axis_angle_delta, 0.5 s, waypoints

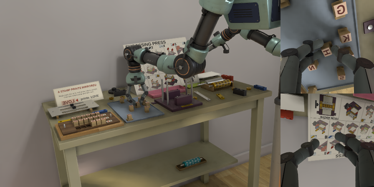R 454 -243 205, 82 -1 -58, 2 100 1, 29, tips 0 -24 146, 12 22 147, -12 22 147. L 530 223 34, 0 0 -100, -67 -74 0, 14, tips 0 16 145, 12 -15 147, -12 -15 146. Base. Camera -429 1104 479, 69 -65 -30, -70 -71 -7

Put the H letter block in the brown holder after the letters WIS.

right position: 0.0 0.0 0.0; gripper: 2.9; thumb: 0.0 0.0 0.0; index: 0.0 0.0 0.0; middle: 0.0 0.0 0.0
left position: 0.0 0.1 1.7; gripper: 0.0; thumb: 0.0 -0.8 -0.3; index: 0.0 0.7 -0.2; middle: 0.0 0.7 -0.1
base: 0.0 0.0 0.0
